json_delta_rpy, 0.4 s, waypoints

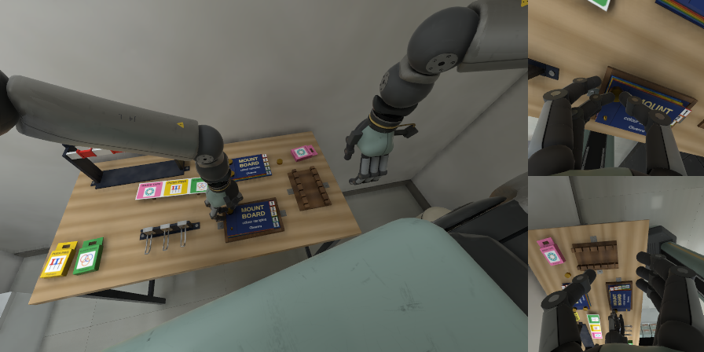R 334 -377 228, 0 0 -100, -98 18 0, 60, tips 0 -39 145, 23 38 146, 0 38 146, -23 38 146. L 433 -27 56, 1 -1 -100, 11 -99 1, 5, tips 0 14 146, 23 -30 147, 0 -9 144, -23 -29 146. Base. Head -22 55. Camera 120 -30 655, 53 -21 -82, -37 -93 0

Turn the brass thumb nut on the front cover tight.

{"right": {"position": {"x": -0.3, "y": 0.4, "z": 0.5}, "grip": 0.48, "thumb": {"thumb_x": 0.0, "thumb_y": -0.4, "thumb_z": 0.0}, "index": {"index_x": 0.0, "index_y": -0.2, "index_z": 0.0}, "middle": {"middle_x": 0.0, "middle_y": 0.4, "middle_z": 0.0}, "ring": {"ring_x": 0.0, "ring_y": 0.8, "ring_z": 0.0}}, "left": {"position": {"x": -2.3, "y": 1.8, "z": 8.5}, "rotation": {"roll": 0.2, "pitch": 0.3, "yaw": 29.8}, "thumb": {"thumb_x": 0.0, "thumb_y": -0.9, "thumb_z": -0.4}, "index": {"index_x": 0.0, "index_y": 0.1, "index_z": 0.2}, "middle": {"middle_x": 0.0, "middle_y": -0.9, "middle_z": 3.3}, "ring": {"ring_x": 0.0, "ring_y": -0.1, "ring_z": -0.1}}, "base": {"forward": 0.1, "left": -0.1, "turn_left": 0.0}}
